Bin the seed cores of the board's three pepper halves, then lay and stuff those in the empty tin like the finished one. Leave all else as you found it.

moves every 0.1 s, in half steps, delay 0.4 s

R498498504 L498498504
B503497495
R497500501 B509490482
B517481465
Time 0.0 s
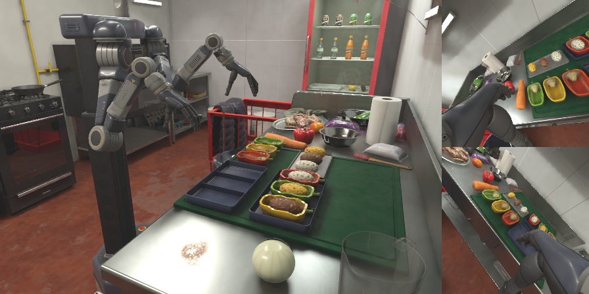C520 R464572507500600500599500487096t515488623i521606624m504606625r487607622l472604602e394584506 L521553563500600500401500513096t515512623i521394624m504394625r487393622l472396602e443557578

B523473450
B528467440
B530464436
B529465438
B525470445
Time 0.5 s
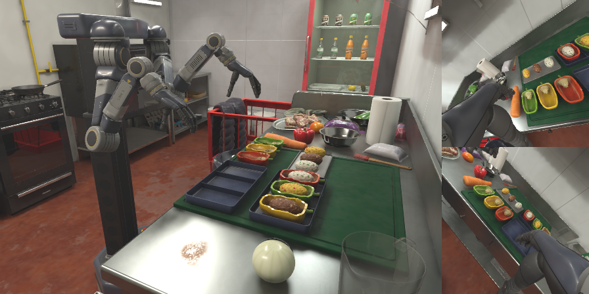C520 R462572496500600500598500480096t515488623i521606624m504606625r487607622l472604602e393584501 L523552548500600499402500520096t515512623i521394624m504394625r487393622l472396602e446557571

B520477456
B513485471
L499498511 B505494488
hold
hold
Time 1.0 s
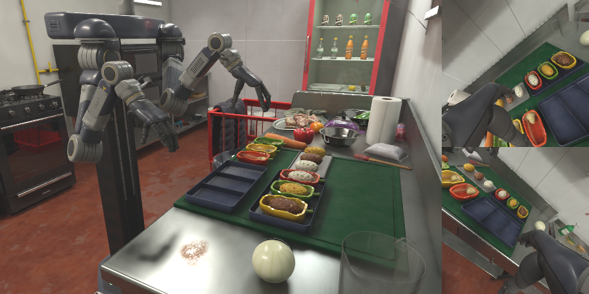C520 R452573459500600501591500458096t515488623i521606624m504606625r487607622l472604602e386584481 L523553495500600501409500542096t515512623i521394624m504394625r487393622l472396602e453557537

hold
hold
hold
hold
hold
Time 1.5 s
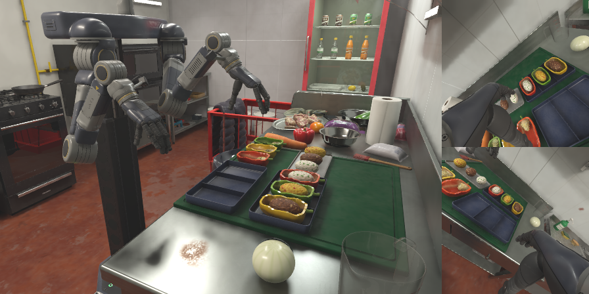C520 R449572456500600500589500455096t515488623i521606624m504606625r487607622l472604602e384584478 L522553490500600500411500545096t515512623i521394624m504394625r487393622l472396602e453557530

hold
hold
hold
Rr500499500
Ri501500500m501500500r500480501l501492504
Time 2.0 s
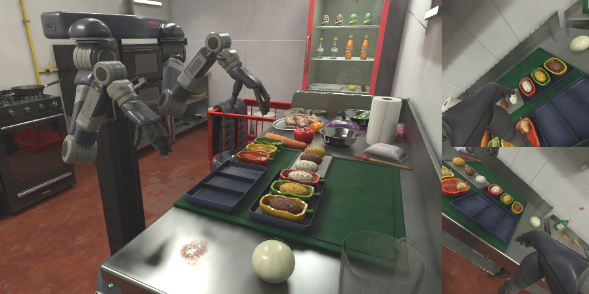C520 R449572455500600500589500455096t515488623i521606624m504606625r487607622l472604602e383584477 L522553489500600500411500545096t515512623i521394624m504394625r487393622l472396602e453557529

Ri502500500m502500500r501448487l503463506
Ri502500500r502438457l507439486
Rr502460448l506448460
Rr502488462l504475456
Rr501499488l500497472
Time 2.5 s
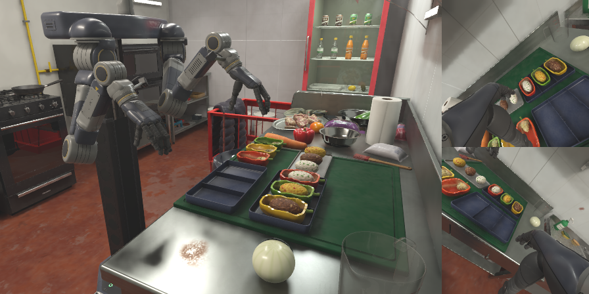C520 R449572455500600500589500455096t515488623i522605624m505606625r488592623l472598605e383584477 L522553489500600500411500545096t515512623i521394624m504394625r487393622l472396602e453557529

Rr500500498l500500492
Rr500500498l501500498
Rr500500498l501500498 Li499500500m500507500r500502500
Rr500500498 Li497500500m500533494r500520501l501508504
Rr500500498 Li495500500m501555473r501552487l503537506
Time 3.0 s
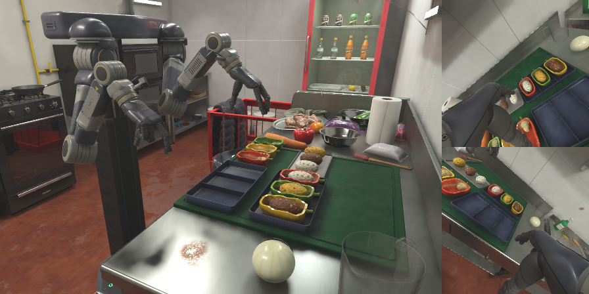C520 R449572455500600500589500455096t515488623i523606624m506606625r490540569l478539562e383584477 L522553489500600500411500545096t515512623i521394624m504394625r487393622l472396602e453557529

Lm502549457r502561457l507561486
Li497500500m502526462r502540448l506552460
Lm501508479r502512463l504525456
Lm500503492r501501488l500503472
Lm500500495r500500498l500500492
Lr500500498l501500498
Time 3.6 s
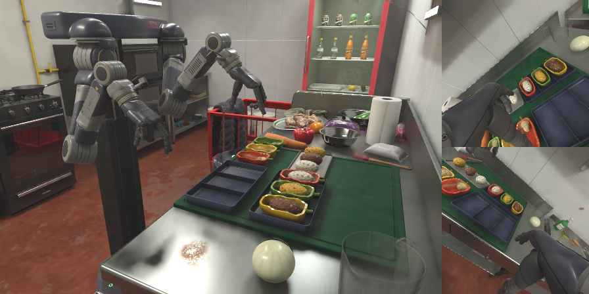C520 R449572455500600500589500455096t515488623i523606624m506606625r490540566l479539560e383584477 L522553489500600500411500545074t515512623i517396624m505449599r488448605l475437607e453557529

L501496503500502500500r500500498l501500498
L504494497499506497500r500500498l500500498
L508490493499510497500r500500498l500500499e519500503
L513484491500516496500l500499499e531500505
L517480488499522493500e538498506
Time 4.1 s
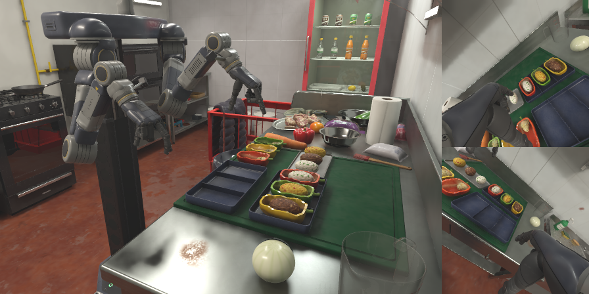C520 R449572455500600500589500455096t515488623i523606624m506606625r490540566l479539560e383584477 L522553489500600500411500545072t515512623i515395624m506456575r490460569l479462562e453557529

L520476488500526491500e546498507
L524474488501530489500e554496512
L529476488503534490500e561496517
L530478490504540488500e567494523
L531482496507542486500e570494529
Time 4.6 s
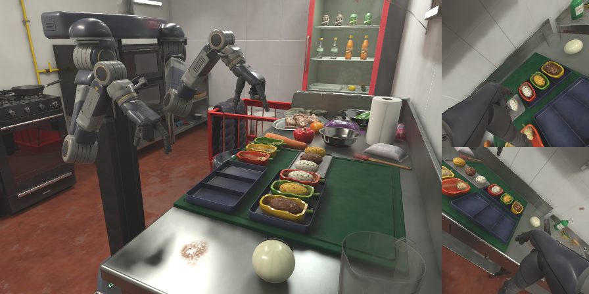C520 R449572455500600500589500455096t515488623i523606624m506606625r490540566l479539560e383584478 L525550486504600500417503556072t515512623i515395624m506456575r490460566l479461560e459556530

L532488503510544485500e575494538
L535496511511546488500e578494546
L536504518514546489500e577492555
L537514528516548490500e576490563
L537526541516548495500e571490572
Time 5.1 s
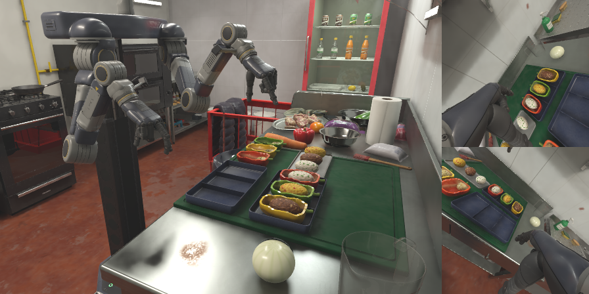C520 R449572455500600500589500455096t515488623i523606624m506606625r490540566l479539560e383584478 L534544482516599502442508581072t515512623i515395624m506456575r490460566l479461559e477555535

L536534552516544499500e567490579
L534542560517542502500e560488584
L534548571515540505500e551488589
L529550580512538511500e543486592
L525550587509534513500e536486592
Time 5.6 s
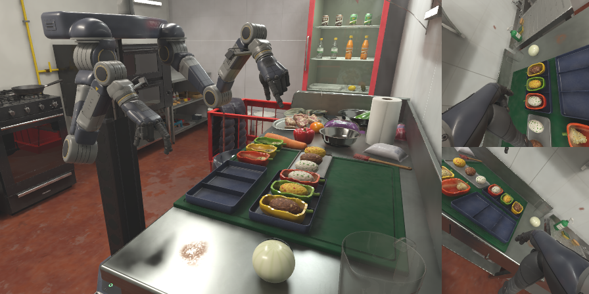C520 R449572455500600500589500455096t515488623i523606624m506606625r490540566l479539560e383584478 L545547488527596507484498599072t515512623i515395624m506456575r490460566l479461559e498552551

L522548590505528516500e528484591
L516546591502522519500e519486586
L513542590499518520500e510486581
L508538585497516519500e507484575
L504532581496512516500e501488568
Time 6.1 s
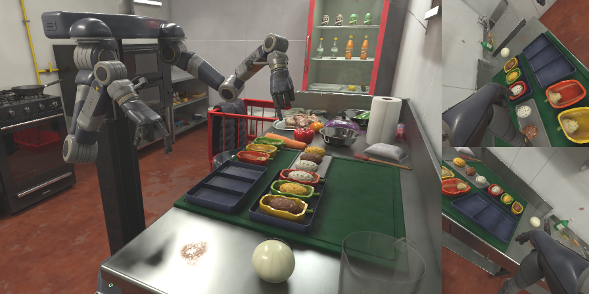C520 R449572455500600500589500455096t515488623i523606624m506606625r490540566l479539560e383584478 L554560508525596510522484596072t515512623i515395624m506456575r490460566l479461559e511549576

L501528572493508514500e496492561
L500522563493506514500e494490551
L500516554495504511500e495490540
L499512542494502508500e494494533
L498508530495500506500e495496522
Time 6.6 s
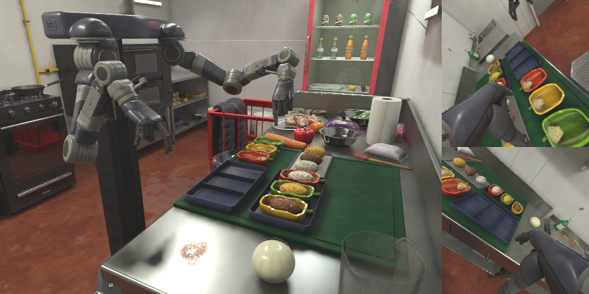C520 R449572455500600500589500455096t515488623i523606624m506606625r490540566l479539560e383584477 L557572532510599507541490591072t515512623i515395624m506456575r490460566l479461559e514546599

L497504519e498496513
hold
hold
hold
hold
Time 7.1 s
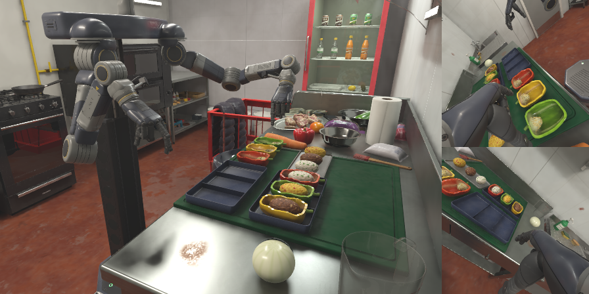C520 R449572455500600500589500455096t515488623i523606624m506606625r490540566l479539560e383584477 L558577546501600500544500590072t515512623i515395624m506456575r490460566l479461559e512544611

hold
L496498500
hold
L497498501
hold
hold
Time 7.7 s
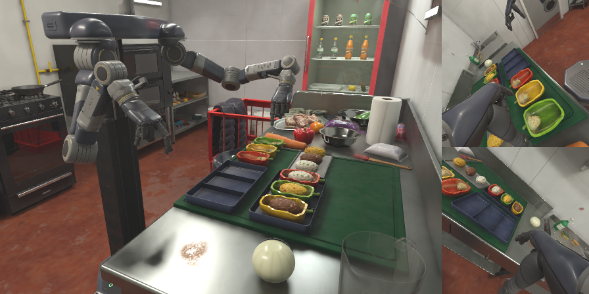C520 R449572455500600500589500455096t515488623i523606624m506606625r490540566l479539560e383584477 L557577547500600500544500590072t515512623i515395624m506456575r490460566l479461559e512544611

R518502522500498500500 L497528501t500494501i500511501
R541506548500496500500 L497556501t500488501i500516501
R557510565500494500500 L497564501499500502500t500488501i500515501
R566510574500494500500 L499554502t500487500i500513500
R568510577500494500500 L497532501t500488500i500513500
R568510577501492498500 Lt500487500i500512500
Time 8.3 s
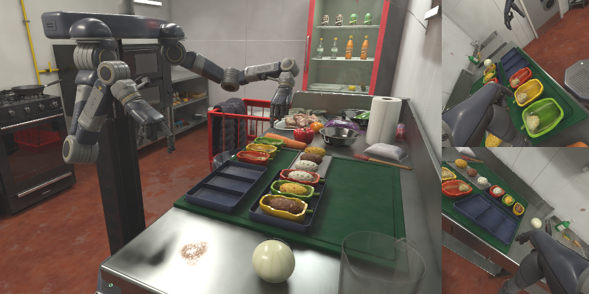C520 R452573458500600500590500455096t515488623i523606624m506606625r490540566l479539560e384584477 L557581547500600500544500590064t515508624i515402625m506456575r490460566l479461559e512545611

R568510577501492498500 Lt500488500i500512500
R570510578501494498500e584478467 Lt500489500i500512500
R569510580501494498500e589476476 Lt500491500i500505500
R569510580501492498500 Lt500491500i500505500
R567510579501492498500 Lt500501500i500502500
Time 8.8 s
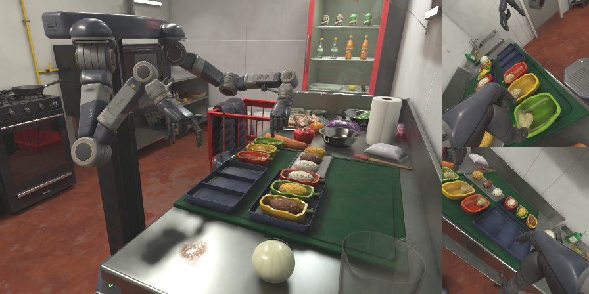C520 R472576479499600500592501461096t515488623i523606624m506606625r490540566l479539560e398582467 L557591547500600500544500590033t515488624i515424625m506456575r490460566l479461559e509550610

R567510579501492498500 L497498501t501491498i502514497m500500498r500500499l500500499
R568510577501492498500 Lt500497500i500502500m500500499r499500500l500501500
R568510577501492498500e576470523 Lt500496500r499500500
R568510577501492498500e574466526 Li499498500m500500501r500500501l500500501
R567512576501494498500e570466535 Lt501485496i502515495m500500499r501499498l500499499
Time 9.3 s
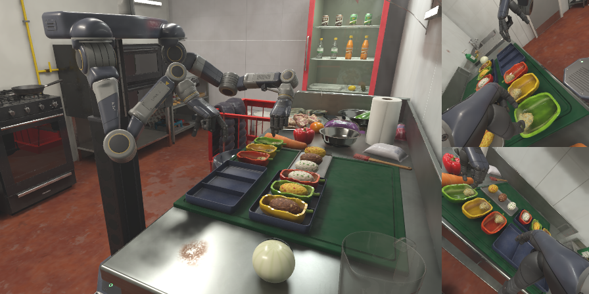C520 R492579500500600500594500467096t515488623i523606624m506606625r490540566l479539560e423576462 L557591547500600500544500590017t515477624i515434625m506456575r490460566l479461559e509550610

R567512576501494498500 Lt499498500i499498500m500500501r501500500l501500500
R567512576501492498500
R567514576501492498500 Lt499506502m500500501r500500501l500500501
R564518577500492500500
R560524580500490500500
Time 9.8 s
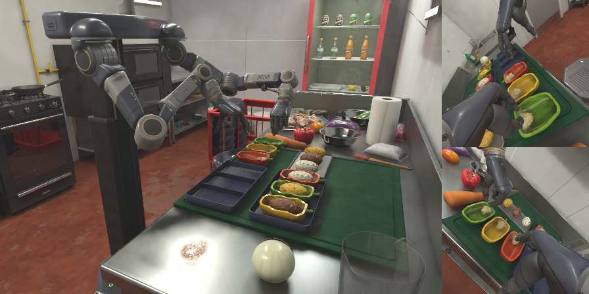C520 R512582522500600500596500473096t515488623i523606624m506606625r490540566l479539560e444567470 L557591547500600500544500590000t516466623i517445623m506456573r490460565l478461559e509550610

R555528577501490498500e534468557
R541528561501492498500e524474546
R525526544501494498500
R511516523
hold
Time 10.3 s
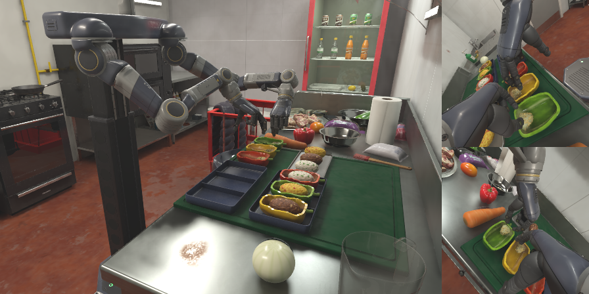C520 R531588544499600499598501480096t515488623i523606624m506606625r490540566l479539560e459558486 L557591547500600500544500590010t515471624i515436625m506456575r490460566l478461560e509550610

hold
R497500496
R498504499
R497530501
R497558501503500499500 L497502501
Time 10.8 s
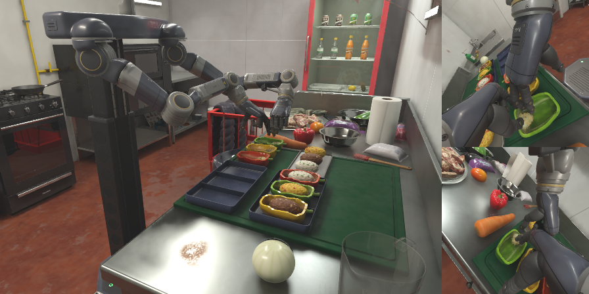C520 R536592553500600500599500484096t515488623i523606624m506606625r490540566l479539560e462554495 L557591547500600500544500590010t515471624i515436625m506456575r490460566l478461560e509550610

R497560501 L497518501501502498500
R498550499 L499536502
R496536500 L500544500
R495522502 L498542499e499506493
R496510500 L496532498
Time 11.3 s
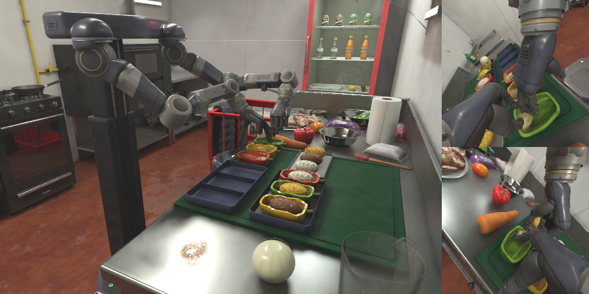C520 R536601553500600501599500484096t515488623i523606624m506606625r490540566l479539560e461557495 L557592547500600500544500590010t515471624i515436625m506456575r490460566l478461560e509550610

Rm501500500 L496524500
L496518498
R496506498 L498514499
Rm501499501 L499510497
hold
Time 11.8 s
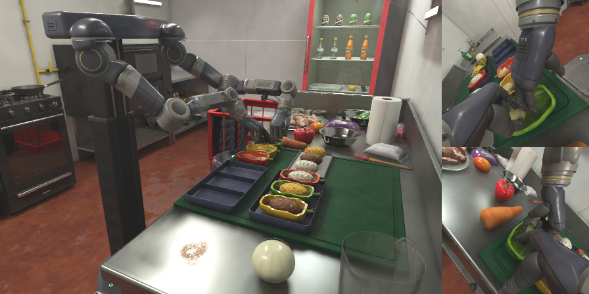C520 R536608553501600501599499484096t515488623i523606624m506607625r490540566l479539560e459559496 L557603547500600500545500589010t515471624i515435625m506456575r490460566l478461560e508553609

Li500499501
Rm501498501
Lt500496499i500501500
Rm502497501 L498506499t500491498i501507498m500500498r500500498l500500498
Lt501485496i502512496m500500497r500500497l501500497
Lt501484496i502513496m500500497
Lm500500497r500500497l501499497
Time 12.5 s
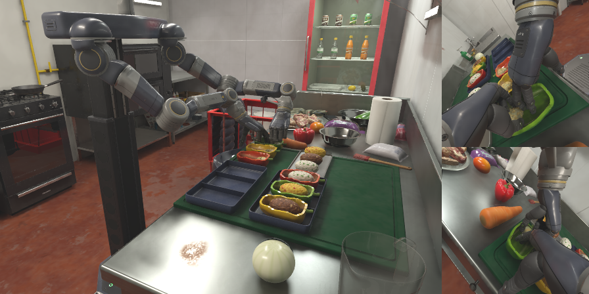C520 R536608553502600500599498484096t515488623i523606624m506607625r490540566l479539560e459560496 L557604547500600500545500589011t515472625i515435626m506456575r490460566l478461560e508554608

Lm500500497r500500497
Lm500500497l500500498
Lm500500497r499500497l500500498
Rm501497502
Lm500500497r500499497l500499498
hold
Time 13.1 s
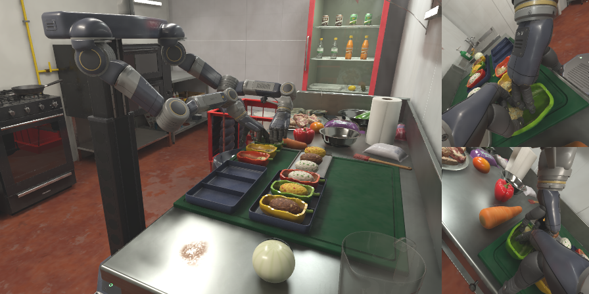C520 R536608553502600500599498483096t515488623i523606624m506607625r490540566l479539560e459560496 L557605547500600500545500589009t516471624i516437625m506456570r491460562l479460556e508554608

R496506500500500504500m501497501 L499502497m500500497r500499498l500499498
L499498497
L498492499
Rm501497500 L498484499m500499499r500499499
L499470497t500488497i501511497m500499499
